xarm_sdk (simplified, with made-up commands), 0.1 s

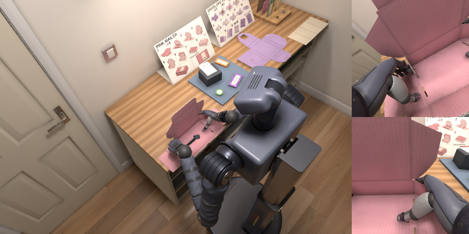R 456 -73 841, 29 58 -76, 95 -29 13, 85, tips 19 -3 125, 21 97 125, 4 97 125, -13 97 122, -28 96 106. L 407 137 860, 2 -20 -98, -100 2 -2, 62, tips 15 -9 125, 21 -85 125, 4 -85 126, -12 -86 121, -27 -85 110. Base. Camera -182 535 2184, 48 -33 -82, -68 -73 -11
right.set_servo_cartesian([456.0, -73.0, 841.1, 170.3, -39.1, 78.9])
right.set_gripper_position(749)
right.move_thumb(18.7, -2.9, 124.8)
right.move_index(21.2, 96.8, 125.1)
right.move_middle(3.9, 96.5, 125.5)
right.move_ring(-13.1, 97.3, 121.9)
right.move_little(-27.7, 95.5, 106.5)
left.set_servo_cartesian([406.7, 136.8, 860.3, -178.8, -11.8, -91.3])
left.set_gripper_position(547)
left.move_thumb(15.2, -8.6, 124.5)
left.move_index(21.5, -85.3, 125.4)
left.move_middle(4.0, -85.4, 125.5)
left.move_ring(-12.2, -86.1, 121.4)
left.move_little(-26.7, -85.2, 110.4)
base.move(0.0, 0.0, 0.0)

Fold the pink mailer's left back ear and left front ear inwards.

right.set_servo_cartesian([454.4, -76.5, 825.8, 171.2, -38.5, 77.9])
right.set_gripper_position(614)
right.move_thumb(4.7, 2.2, 123.8)
right.move_index(21.3, 95.8, 125.3)
right.move_middle(3.8, 96.3, 125.5)
right.move_ring(-17.6, 91.3, 122.8)
right.move_little(-27.7, 96.3, 106.0)
left.set_servo_cartesian([406.2, 183.9, 864.8, -177.2, -13.3, -85.3])
left.set_gripper_position(674)
left.move_thumb(15.2, -1.5, 124.5)
left.move_index(21.4, -93.2, 125.4)
left.move_middle(4.0, -92.1, 125.5)
left.move_ring(-12.2, -92.4, 121.4)
left.move_little(-27.2, -92.4, 107.8)
